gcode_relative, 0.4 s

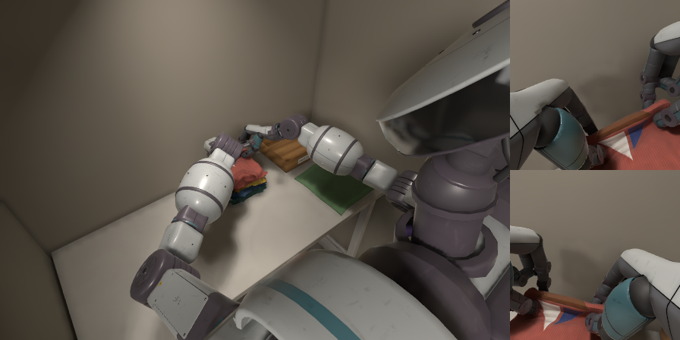R 820 -266 887, 19 50 -85, 98 -7 18, 0, tips 22 47 152, 24 75 154, 9 54 84. L 826 -155 888, 18 -13 -97, -98 4 -18, 1, tips 22 -44 152, 24 -76 154, 9 -54 84. Base. Camera 14 301 1701, 58 -45 -68, -62 -78 -2

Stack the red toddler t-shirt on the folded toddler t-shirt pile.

T1 G91 G1 X0.1 Y-1.4 Z9.9
T1 M100 (thumb) 0.3 -1.0 0.7
T1 M100 (index) -0.2 2.7 1.0
T1 M100 (middle) 0.0 0.0 3.7
T2 G91 G1 X-0.1 Y-0.1 Z9.8 A0.0 B0.0 C0.0 S3.0
T2 M100 (thumb) -0.2 0.8 1.1
T2 M100 (index) 0.6 -2.1 0.7
T2 M100 (middle) 0.1 -0.7 4.9
